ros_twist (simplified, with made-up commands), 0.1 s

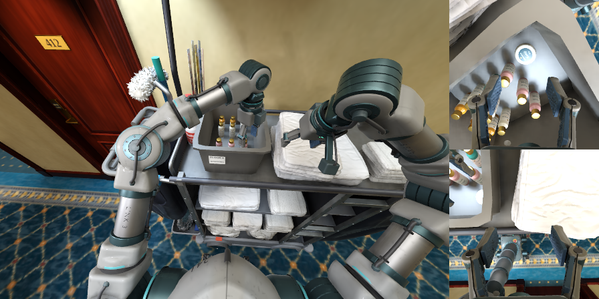R 374 -193 1547, 42 -1 -91, -1 -100 0, 70. L 466 -64 1472, 0 -5 -100, -76 65 -3, 60. Base. Head 3 48. Camera 65 0 1852, 67 4 -75, 5 -100 0

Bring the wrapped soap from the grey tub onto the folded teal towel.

right_twist: {linear: {x: 0.000, y: 0.000, z: 0.000}, angular: {x: 0.00, y: 0.00, z: 0.00}}
right_gripper: {position: 0.070}
left_twist: {linear: {x: -0.002, y: -0.001, z: -0.153}, angular: {x: 0.00, y: 0.03, z: -0.04}}
left_gripper: {position: 0.060}
cmd_vel: {linear: {x: 0.000, y: 0.000}, angular: {z: 0.00}}
head: {pan: 0.00, tilt: 0.00}
